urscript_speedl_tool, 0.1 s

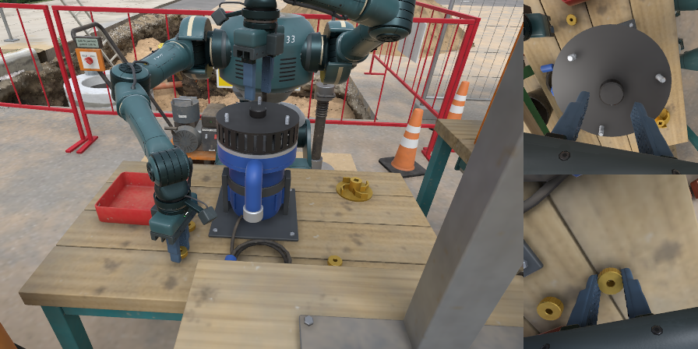R -162 522 517, -1 100 0, -28 0 -96, 27. L -1 219 676, -1 100 0, 53 1 85, 52. Base. Camera 1260, 1 53 85, 100 -3 0

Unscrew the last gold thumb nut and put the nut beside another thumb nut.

speedl(in_tool([-0.002, 0.000, 0.014, -0.03, 0.02, 0.01]), a=5) # right
rq_move(255) # right
speedl(in_tool([0.000, 0.000, 0.000, 0.00, 0.00, 0.00]), a=5) # left
rq_move(135) # left
set_base([0.000, 0.000, 0.00])
